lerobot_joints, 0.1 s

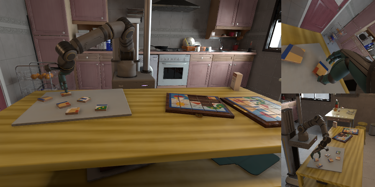R joints -3 54 -53 83 5 73 107, 371 -317 861, -1 0 -100, -87 -49 1, 50, tips 12 8 105, 18 70 105, 3 71 105. Torso joints 490. Base. Camera 1123 -36 1095, -93 12 -33, 12 99 2
{"j1.pos": -2.6, "j2.pos": 53.6, "j3.pos": -53.5, "j4.pos": 82.8, "j5.pos": 5.4, "j6.pos": 73.3, "j7.pos": 107.1, "grip.pos": 62, "thumb_x.pos": 12.2, "thumb_y.pos": 7.5, "thumb_z.pos": 104.6, "index_x.pos": 18.0, "index_y.pos": 70.3, "index_z.pos": 105.0, "middle_x.pos": 3.2, "middle_y.pos": 70.5, "middle_z.pos": 105.1, "t1.pos": 490.1, "forward.pos": 0.0, "left.pos": 0.0, "turn_left.pos": 0.0}

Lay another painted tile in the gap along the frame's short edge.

{"j1.pos": -2.4, "j2.pos": 54.4, "j3.pos": -53.0, "j4.pos": 83.0, "j5.pos": 5.7, "j6.pos": 72.6, "j7.pos": 107.4, "grip.pos": 62, "thumb_x.pos": 12.3, "thumb_y.pos": 6.7, "thumb_z.pos": 104.6, "index_x.pos": 18.0, "index_y.pos": 70.5, "index_z.pos": 105.0, "middle_x.pos": 3.2, "middle_y.pos": 70.7, "middle_z.pos": 105.1, "t1.pos": 490.1, "forward.pos": 0.1, "left.pos": 0.1, "turn_left.pos": 0.0}
